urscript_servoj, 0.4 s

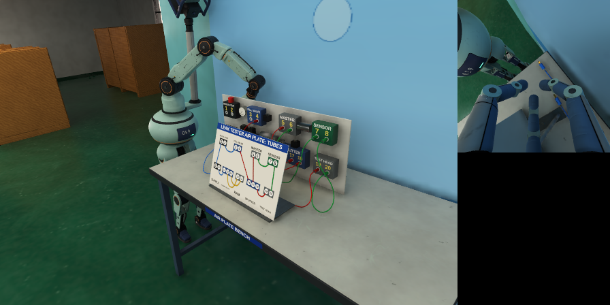R joints -22 43 85 16 80 -3, 385 235 186, -58 8 -81, 78 33 -53, 23, tips 0 -20 146, 17 10 147, -17 10 147. Torso joints 318. Base. Camera 1667 -1032 738, -68 60 -41, 68 73 -7
servoj([-0.3837, 0.7490, 1.4915, 0.2718, 1.3977, -0.0495])
rq_move(214)
set_thumb([0.000, -0.020, 0.146])
set_index([0.017, 0.010, 0.147])
set_middle([-0.017, 0.010, 0.147])
set_torso([0.318])
set_base([0.000, 0.000, 0.0000])

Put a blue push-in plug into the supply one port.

servoj([-0.3825, 0.9639, 1.4318, 0.3388, 1.3553, -0.0600])
set_index([0.017, 0.009, 0.146])
set_base([0.000, 0.000, -0.0001])
